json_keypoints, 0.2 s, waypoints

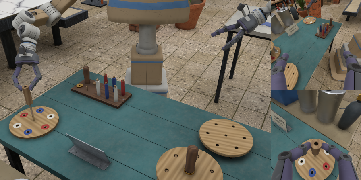R 579 -479 179, 75 7 -66, 10 -100 0, 19, tips 0 -18 145, 0 18 145. L 432 278 319, 8 -82 -56, -100 -6 -5, 126, tips 0 75 146, 0 -74 147. Base. Camera 1457 -38 776, -82 -2 -57, -2 100 0
{"right": {"points": [489.5, -487.8, 258.0, 577.6, -460.0, 178.9, 581.3, -499.0, 179.1], "thumb": [0.0, -17.6, 145.1], "index": [0.0, 18.1, 145.4]}, "left": {"points": [422.8, 377.1, 386.8, 359.4, 274.0, 315.5, 505.0, 282.8, 322.8], "thumb": [0.0, 74.6, 146.0], "index": [0.0, -74.1, 146.5]}, "base": [0.0, 0.0, 0.000]}

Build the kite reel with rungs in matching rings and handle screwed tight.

{"right": {"points": [488.8, -487.7, 223.3, 577.6, -466.5, 144.4, 579.9, -491.0, 144.3], "thumb": [0.0, 3.7, 135.6], "index": [0.0, -12.9, 130.1]}, "left": {"points": [422.8, 376.9, 386.8, 359.4, 273.8, 315.5, 505.0, 282.6, 322.9]}, "base": [0.0, -0.1, 0.000]}
